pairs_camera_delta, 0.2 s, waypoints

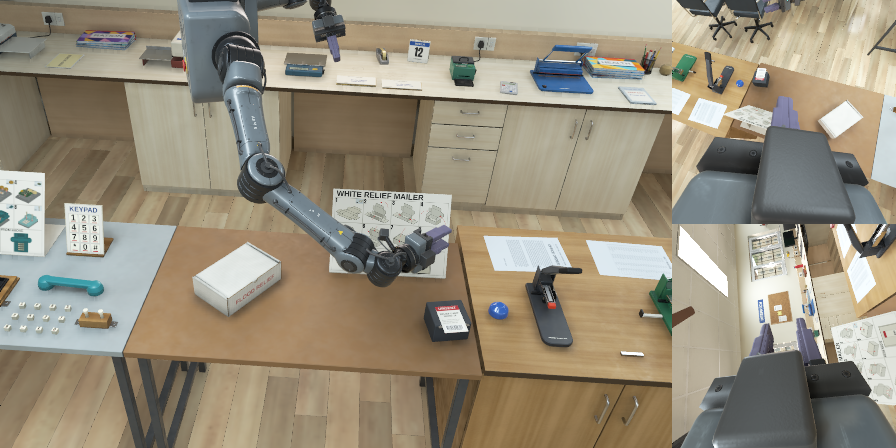R 275 34 1551, 77 -35 53, -4 80 59, 35. L 1 -509 1843, 24 95 -21, -97 24 -3, 0. Base. Camera 1442, 4 -80 -59

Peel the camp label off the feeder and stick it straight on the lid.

R: position x=+0 y=+0 z=+0 rotation rx=-0.1 ry=+0.0 rz=+0.1 | L: position x=+0 y=+0 z=+0 | base forward=+5 left=-4 turn_left=+2.6
